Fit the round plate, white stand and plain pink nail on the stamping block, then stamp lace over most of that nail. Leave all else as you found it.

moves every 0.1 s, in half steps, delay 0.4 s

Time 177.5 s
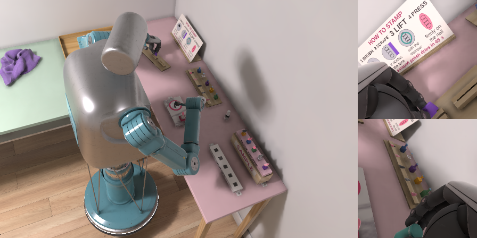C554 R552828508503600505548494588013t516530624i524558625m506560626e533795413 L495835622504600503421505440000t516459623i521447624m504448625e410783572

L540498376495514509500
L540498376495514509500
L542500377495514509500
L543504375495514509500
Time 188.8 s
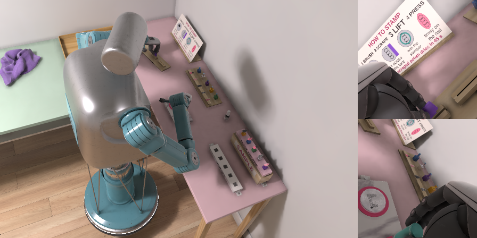C554 R535827510504600504548495588014t516531624i524559625m507560626e533795416 L494840626507599509419511442000t515459624i520446625m504448625e409780574

R523452489
R518464491
R511476493
hold
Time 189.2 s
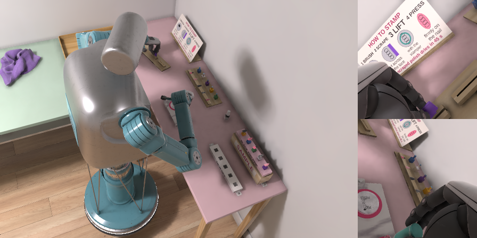C554 R538819509504600504548495588014t516531624i524559625m507560626e536793416 L494840626507599509419511442000t515459624i520446625m504448625e409780574

R503496499
hold
hold
L501500498501502498500
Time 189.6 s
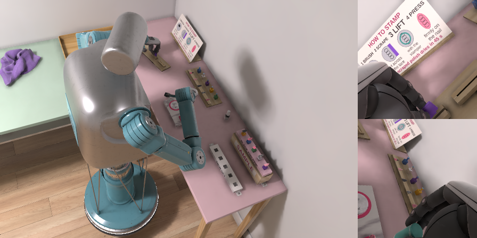C554 R541813507504600504548495588014t516531624i524559625m507560626e538791416 L494840626507599509419511442000t515459624i520446625m504448625e409780574

L498502495510508491500
L496502492518514483500
L495504490520510479500t498483493i500511496
L494504494520504477500
L494508494517500481500
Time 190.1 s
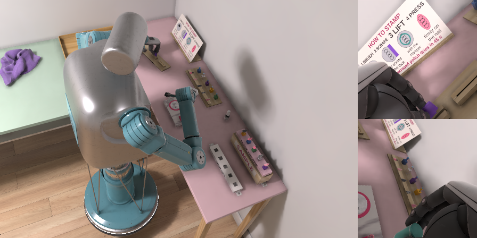C554 R541813507504600503548495588014t516531624i524559625m507560626e539790416 L494840626510599512418515444000t515459624i520446625m504448625e407780573

L495508496512500485500
L497508497507500492500
L498508499
L502504501
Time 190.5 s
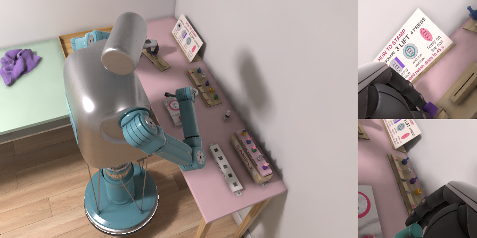C554 R541813507504600503548495588014t516531624i524559625m507560626e539790416 L493841625525593525420535451000t515459624i521447625m504448625e402785565

L503504503
L503506503
L502508501497500501500
L502506501494500506500
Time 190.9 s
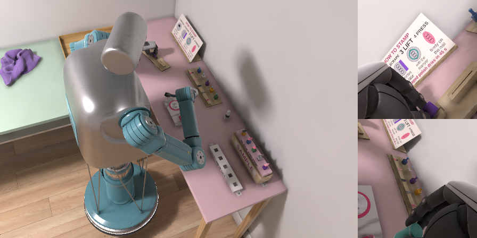C554 R541813507504600503548495588014t516531624i524559625m507560626e539790416 L493842625529592528421539453000t515459624i521447625m504448625e402786563

L503504503490500511500
L505502504488500515500
L505504504486500516500
L501506503489500513500
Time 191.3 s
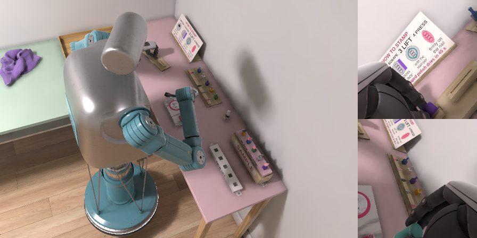C554 R541813507504600503548495588014t516531624i524559625m507560626e539790416 L493843625528592526421538452000t515459624i521447625m504448625e403786563

L499506502
hold
L498506499499500502500
hold
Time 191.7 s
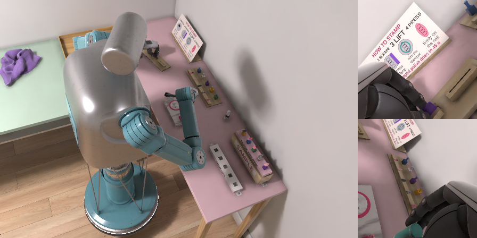C554 R541813507504600503548495588014t516531624i524559625m507560626e539790416 L494843625518597518418525449000t515459624i521447625m504448625e405783569

hold
L498500499501500498500
hold
hold
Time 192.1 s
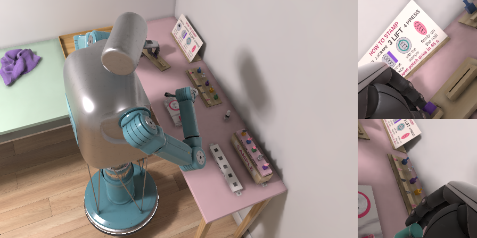C554 R541813507504600503548495588014t516531624i524559625m507560626e539790416 L494843625516597517417523449000t515459624i521447625m504448625e406782571

hold
hold
Lt500483493i499511495
R502498501504500501500 L500502500501502498500t500492497i500506498m501504498
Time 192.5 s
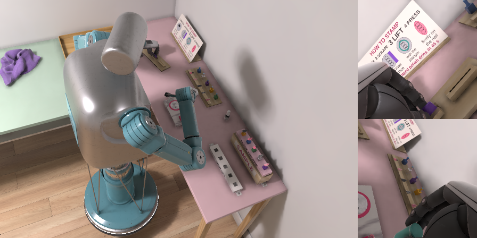C554 R541813507504600503548495588014t516531624i524559625m507560626e539790416 L493843625517597517417523449000t515459624i521447625m504448625e406782570

R503496503513502506500 Lt499500500i500500501m500501500
R507494504527502513500 L500502500502502501500t500501500i500499500m500499500
R514490509541502522500 L500502500500500500500t500502500i500499500m500498500
R518484515552504528500 L498502499500498500500t500502500i500498499m500498499
R519482519559506531500 Lt500503500i500497499m500497499
R520482522561506531500 Lt499511500i500491499m500490499
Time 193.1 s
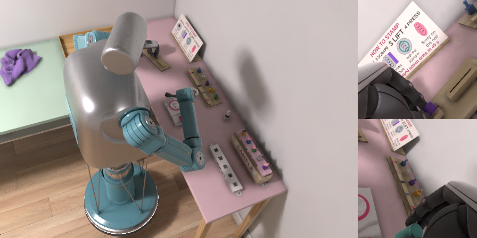C554 R541813508501599510549491587014t516531624i524559625m507560626e537792412 L494843625518597518417524450000t515460624i521445626m504447626e405782571

R521480524561504531500 Lt500515500i500490500m500490500
R521480526563504532500 L502500501t500514501i500493501
R520480528563506532500 L502496501t500504501
R518482527561506531500 L501484498498500499500t500499500
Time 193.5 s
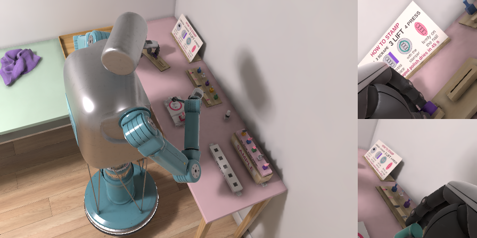C554 R544809512484589542554472579014t516531624i524559625m507560626e532795403 L493843625518597518417524449002t515461624i521443625m504445625e405782570

R520482528559506531500e569448515 L501466496t500497500
R525484525555508530500e562452536 L508450488492504493500t500503500i500496500m500495500
R521484524550506526500e531480553 L519440470479512482500t500505500i500494499m500493500
R512486521540502520500 L527442458470518477500t500505500
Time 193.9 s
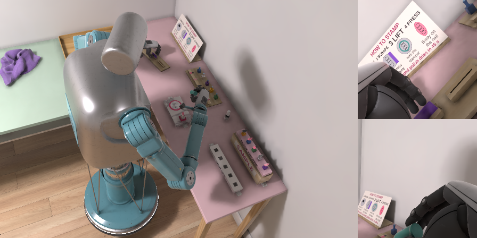C554 R547804519469556577566454560014t516531624i524559625m507560626e528797398 L494843625517597518417524449025t515475624i521434626m504435625e405782570

R504490514524500510500 L529458453470518477500i500497500e498408554
R502494507511502504500 L529470453473514480500e505442534
R501496504506502502500 L528474455473512480500e503506499
R501498503503500503500 L537470441468516476500e504564470
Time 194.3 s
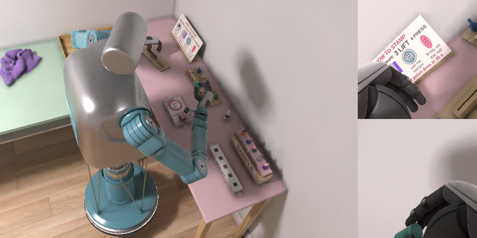C554 R552799526465509593579450534014t516531624i524559625m507560626e540789407 L497832620526596506416526452031t515476624i521430625m504430625e401770577

R499498502 L553462419459522467500e516590455
L564456406453526463500
L565456402453526463500
L566460400455526464500
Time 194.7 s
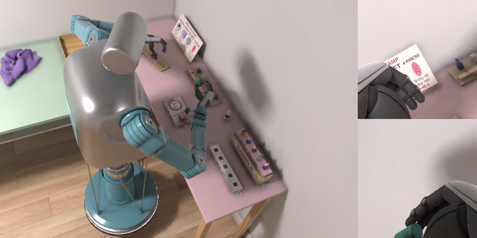C554 R553797527466500594581450529014t516531624i524559625m507560626e539790410 L503825609540590483416529455035t515478624i521428626m504428625e402768578

L566462400455526464500
L566464400455524465500
L568466401457524466500e572560457
L568466399459524467500e579554453
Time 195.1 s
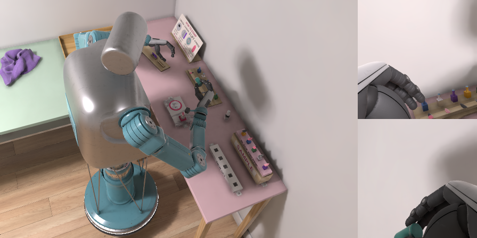C554 R553797527465499594582450530014t516531624i524559625m507560626e539790410 L517815588554566448416537460035t515478624i521428626m504428625e410786569

L568468399458522469500e585548444
L562472405463520473500
L554476417472516478500
L537484441482510485500
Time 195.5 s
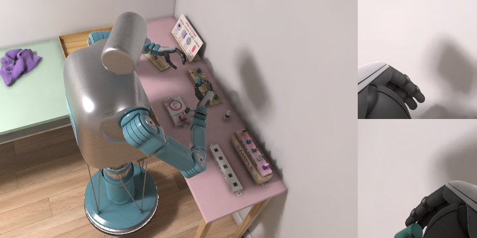C554 R553797527465499594582450530014t516531624i524559625m507560626e539790410 L530807568555535424419544461035t515478624i521428626m504428625e422797562

R500500500 L521490465
L510496484498500499500
hold
hold
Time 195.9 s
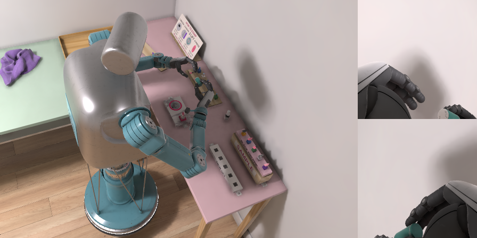C554 R553797527465499594582450530014t516531624i524559625m507560626e539790410 L544798545545499411423551460035t515478624i521428626m504428625e441806548

hold
hold
hold
L497502501
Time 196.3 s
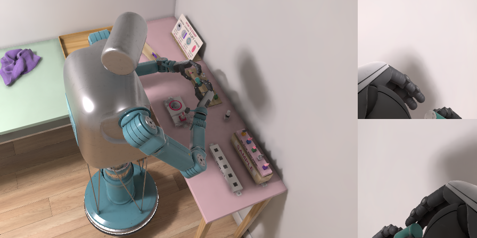C554 R553797527465499594582450530014t516531624i524559625m507560626e539790410 L546797542545497411424551460035t515478624i521428626m504428625e442806547

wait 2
L503500499
L508498490
L513496481498498499500
L519496470
L519498464t500497500i500503500m500503500
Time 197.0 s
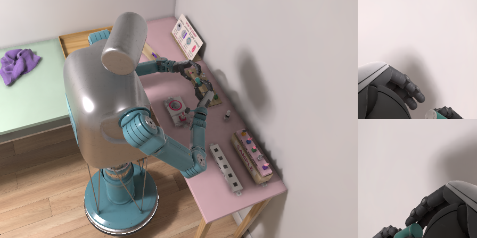C554 R553797527465499594582450530014t516531624i524559625m507560626e539790410 L545798542545497411424551460035t515478624i521428626m504428625e442806547

L514498471t500495500i500506500m500505500
L508500484t500495500
Lt500496500i500506500m500505500
L501500498t500496500i500506500m500505500
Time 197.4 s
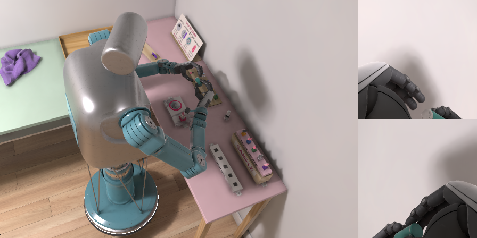C554 R553797527465499594582450530014t516531624i524559625m507560626e539790410 L548797537546496411424550459035t515478624i521428626m504428625e444807544

Lt500496500i500506500m500505500
Lt500496500i500506500m500505500
Lt500501500i500501500m500505500
Lm500505500
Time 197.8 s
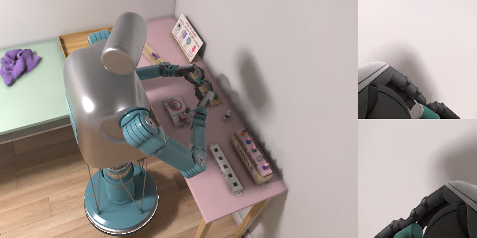C554 R553797527465499594582450530014t516531624i524559625m507560626e539790410 L550797534546496411424550459023t515473624i521435626m504434625e444808543

Lt500498500i499504499m501500500
Lt501491498i499508498m500501499
Lt501487497i499510497m500502498
hold
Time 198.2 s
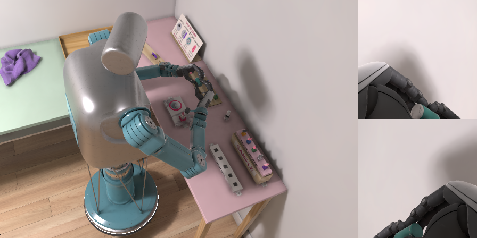C554 R553797527465499594582450530014t516531624i524559625m507560626e539790410 L550797534546496411424550459018t515471625i522439626m504439625e444808543

hold
hold
hold
L501500498
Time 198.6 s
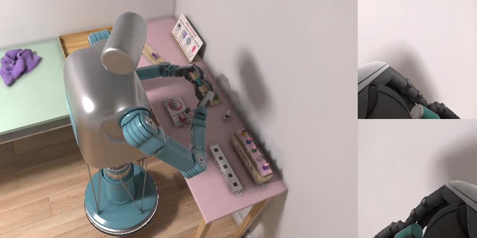C554 R553797527465499594582450530013t516531624i524559625m507560626e539790409 L550797534546496411424550459016t515471624i521440626m504440625e444808543

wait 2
Rt500509497i499495498m500495498
R499500502499500502500t500501500i500499500m500499500
Rt500499500i500501500m500501500 Lt502487497m501503499
R500500500501500498500t500498500i500502500m500502500 Lt502488497
Rt500498500i500502500m500502500 Lt502486496i500510497
R501500498t500497500i500503500m500503500 Lt502488497i500509497m500503499
R503500491t500490501i500511500m500510499 L500500500t502489497i500508498
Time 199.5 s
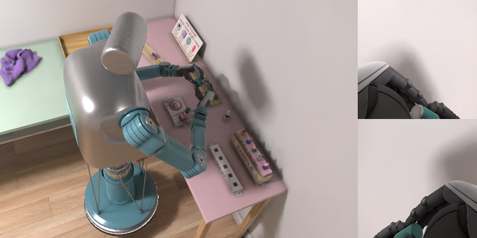C554 R553797527465499594582451530015t515530624i524560626m507561626e539790409 L550797534546496411424550459016t514470624i521440626m504440625e444808543

R508502477t500487501 L499500504
R517502457491502497500 L492500518504500501500
R523500445479502493500t500498500 L479502535507500504500e480490533
R527500446462500487500t500503500 L463508559518498510500e460480556
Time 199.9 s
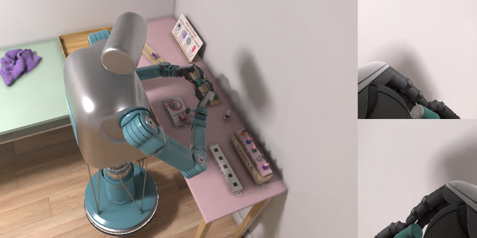C554 R553797526465499594581450530023t515527624i524564626m507566626e539790409 L550797534546496411424550459015t515470625i522440626m504440625e444808543

R528500455449500483500 L448514579531498515500
R521502463446500479500 L442516588536498519500
R515502467448500480500e455536470 L443518586534498518500
R518506466446500479500e463534490 L440518589534498518500
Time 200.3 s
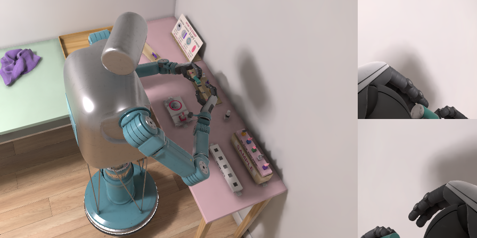C554 R558798516467516593579451537038t515519624i524572626m507573625e542785396 L545798541546504411422550462015t515470624i522440626m504440625e440805549

R527510465439502479500e496506501 L433522596538498519500
R528508467436502478500 L431526603540498520500
R526508469434502477500 L429528603539498522500
R523510470436502478500 L429528603539496522500e462442544
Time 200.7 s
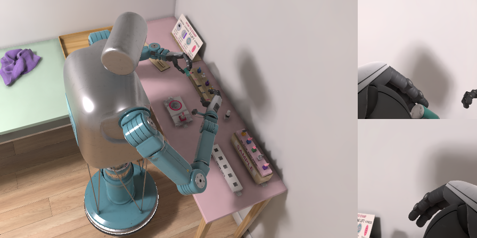C554 R562800508472556578572459555036t515521624i524572626m507573625e536789388 L533803561545533417416548473015t515470624i522440626m504440625e428797564

R522512472436502478500 L429528603540498520500i499508497e469444540
R522512474439502479500 L429530603538498519500e478450533
R521514475445500481500 L432532601537498521500
R515510480456500485500 L432532599537498521500m500502499
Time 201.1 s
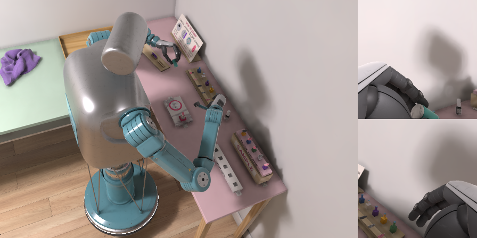C554 R568803499485589544568477570036t515521624i524572626m507573625e543783392 L517810583540562432410541485015t515470624i522440626m504440625e419785575

R509506486474500491500 L432534599538496519500t502487497i499509497m500503499
R504504493489500496500 L430536599538496519500t502488497i499508497
R501502496496500499500 L430538601537498521500t502487496i499509497
L432540599539498522500t502485496i499510497e510474520
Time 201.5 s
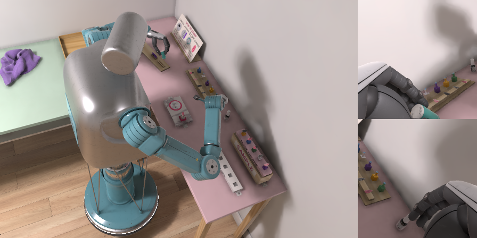C554 R572806493497600509567495574036t515521624i524572626m507573625e549777399 L504817604531581450405532493015t515470624i522440626m504440625e416777579

L433544598539498522500t502485495i499511496m500504498
L438544589534498518500
L449544576525498513500
L465540553516498510500
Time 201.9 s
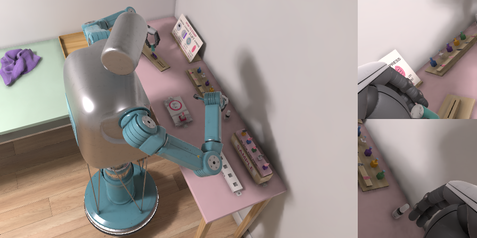C554 R573806491500600500567500575036t515521624i524572626m507573625e551775402 L487826629517596479402517498015t515470624i522440626m504440625e417770584

L481528531509498505500
L492516512t501487496i499509497m501503499
R500500500 Lt501489498i499508498m501502500
Lt501489497
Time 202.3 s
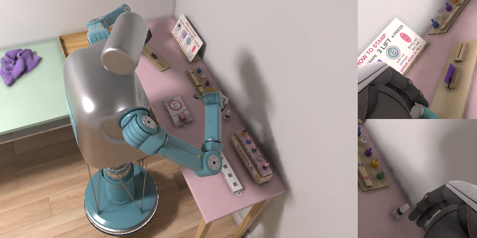C554 R573806492500600500567500575036t515521624i524572626m507573625e551775402 L475836646507600498400507499014t515470624i522441626m504440625e424770587

L502500501
Lm500503498
hold
L499504502499500502500
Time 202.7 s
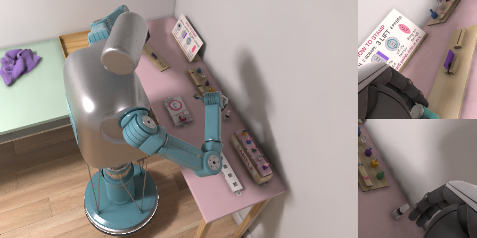C554 R573806492500600500567500575036t515521624i524572626m507573625e551775402 L474838648507600500400507499015t515470624i522440626m504440625e427770587

L496508505
L497510509499500504500
L497514509498500506500
L498512506
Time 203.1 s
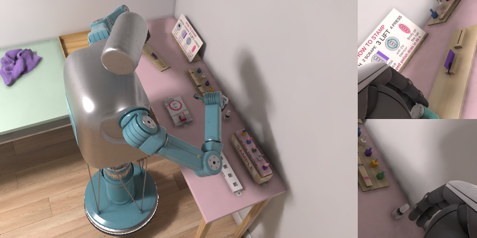C554 R573806492500600500567500575036t515521624i524572626m507573625e551775402 L474838648506600500400506499015t515470624i522440626m504440625e428770587

L499508504
L499504502501500503500
hold
hold
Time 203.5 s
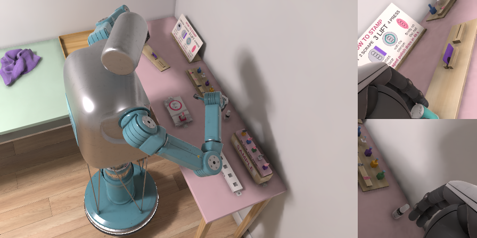C554 R574806492500600500567500575036t515521624i524572626m507573625e551775402 L473840650504600499400504499015t515470624i522440626m504440625e435769589

hold
L500502500500502500500t501495499i499504499m500501500
Lt500499500i500500501m500501500
L500502500t500501500i500499500m500499500
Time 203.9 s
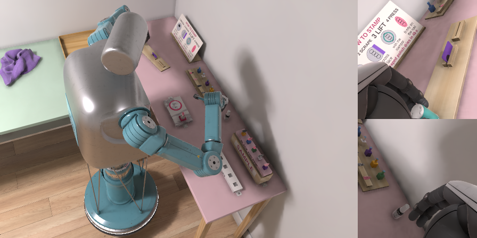C554 R573806492500600501567500575036t515521624i524572626m507573625e551775402 L473841650503600499400503499015t515470624i522440626m504440625e436769589

L498500499500498500500t500501500i500499500m500498500
L500498500t500502500i500498499m500497500
L500492500t500503500i500497500m500497500
L502474501t500508500i500489499m500492500
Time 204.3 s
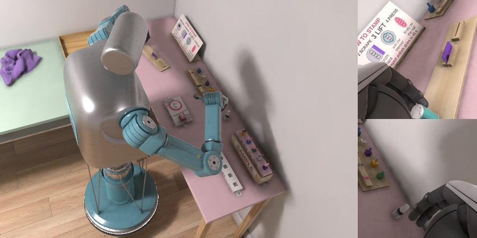C554 R573806492500600501567500575036t515521624i524572626m507573625e551775402 L473841650503600499400503500017t515471625i522439627m504439625e437768589

L499456502t500506500m500492500
L497434501t500503500i499493499
L501416498i499498500
L501406498
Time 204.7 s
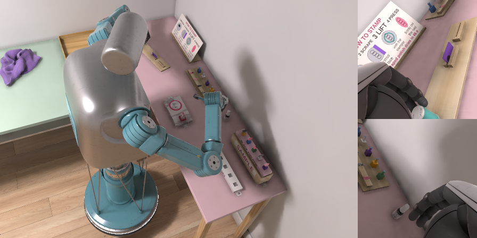C554 R574806492500600500567500575036t515521624i524572626m507573625e551775402 L473838650503600499400503499025t515475625i522435626m504435625e432769589

L501406498i500501500e459450509
L500422500e471452509
L500440500
L500464500
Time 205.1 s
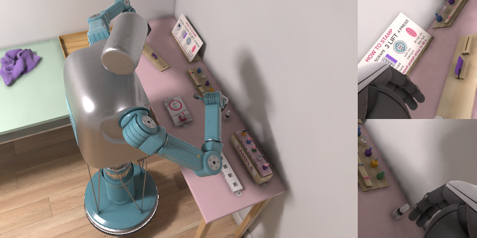C554 R573806492500600501567500575036t515521624i524572626m507573625e551775402 L473822650502600500400502499035t515478625i521428626m504429625e421763589

L500480500
hold
hold
hold
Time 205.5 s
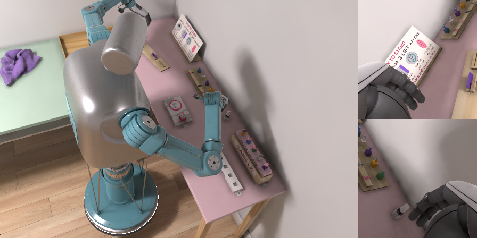C554 R573806492500600501567500575036t515521624i524572626m507573625e551775402 L473808650503600499400503499034t515478625i521429626m504429625e416755591

hold
hold
hold
hold
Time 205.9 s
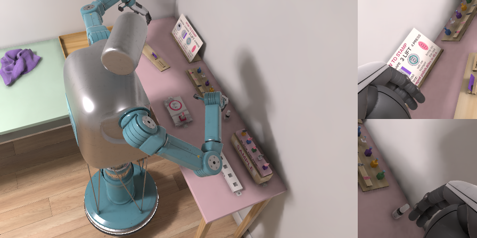C554 R573806492500600500567500575036t515521624i524572626m507573625e551775402 L473807650503600499400503499034t515478625i521429626m504429625e416754591

hold
hold
hold
hold
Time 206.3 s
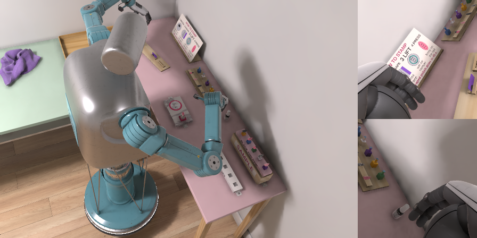C554 R573806492500600500567500575036t515521624i524572626m507573625e551775402 L473807650503600499400503499034t515478625i521429626m504429625e416754591

hold
hold
hold
hold
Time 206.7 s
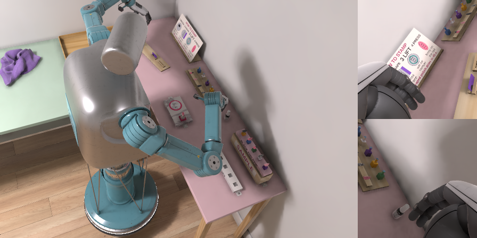C554 R573806492500600500567500575036t515521624i524572626m507573625e551775402 L473807650503600499400503499034t515478625i521429626m504429625e416754591

done
